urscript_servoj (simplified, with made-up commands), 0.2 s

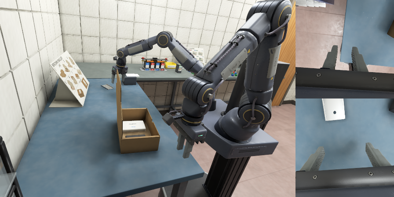R joints 14 49 -27 58 -3 55 27, 577 -527 91, 11 -17 -98, -83 -56 0, 87. L joints -40 26 -60 113 4 49 -10, 392 290 135, -1 0 -100, 15 -99 0, 29. Torso joints 578. Base. Camera 637 675 516, -23 -88 -42, -97 20 10
right: servoj([0.2488, 0.8495, -0.4698, 1.0066, -0.0525, 0.9657, 0.4762])
right: rq_move(54)
left: servoj([-0.7032, 0.4506, -1.0536, 1.9662, 0.0702, 0.8489, -0.1729])
left: rq_move(187)
set_torso([0.578])
set_base([0.000, 0.000, 0.0000])

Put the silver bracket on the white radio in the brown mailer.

right: servoj([0.2519, 0.8544, -0.4685, 0.9992, -0.0511, 0.9691, 0.4751])
left: servoj([-0.7021, 0.4543, -1.0513, 1.9634, 0.0723, 0.8503, -0.1721])
set_base([0.004, -0.005, 0.0018])
